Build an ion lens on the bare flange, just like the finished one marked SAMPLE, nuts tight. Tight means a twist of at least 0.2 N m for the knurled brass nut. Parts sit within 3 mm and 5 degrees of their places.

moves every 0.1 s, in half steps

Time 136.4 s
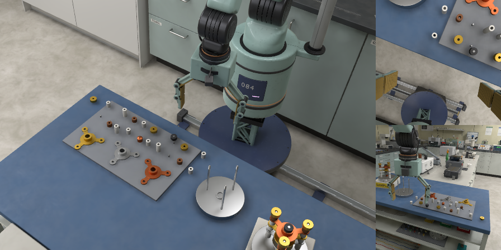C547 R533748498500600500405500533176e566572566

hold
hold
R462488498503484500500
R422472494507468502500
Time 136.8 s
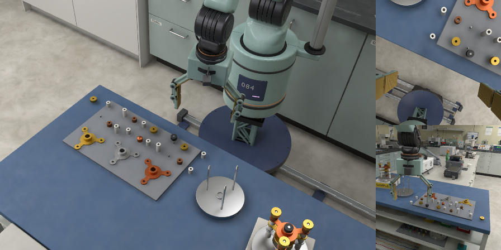C547 R528746498499600501403499525176e565572565

R398464493510456502500
R393464493509448505500
R386468491509444505500
R386470491511444507500
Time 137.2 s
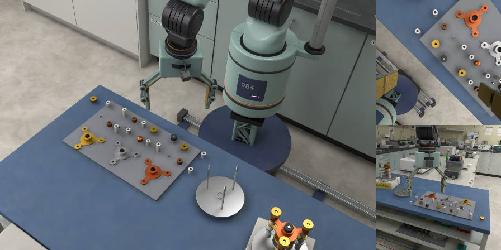C547 R508740497498600506400498491176e556575565

R384472492512442508500
R384474492512440508500
R381478492510442510500
R383486490510444510500
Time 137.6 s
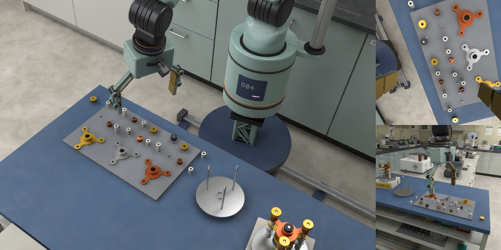C547 R480733495491599511417499444176e546579561

R383494490510446510500
R386504491509450511500
R407514494508460509500
R434518495505472509500
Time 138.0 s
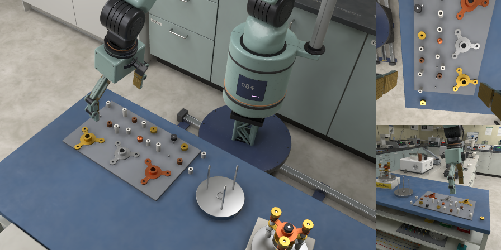C547 R458735493485598513441502419176e536585557

R463514497
R489504499499496506500
hold
R500500500
